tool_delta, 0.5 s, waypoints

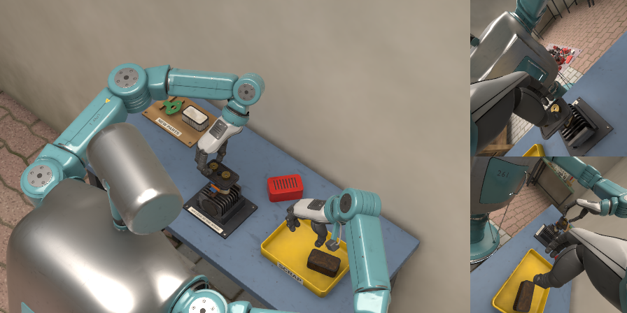R 177 1497 976, 0 100 0, -75 0 66, 53, tips 15 13 125, 21 81 125, 4 80 126. L -39 1504 1186, 1 100 -1, 73 0 69, 27, tips 15 -26 125, 21 -68 125, 4 -68 125. Base. Camera 1680, 1 78 63, 100 -1 0

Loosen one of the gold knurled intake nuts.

R500500500500501501501t500500500i500500500m500500500 L502503510500502593488t499497500i500508500m501509500 B500500500
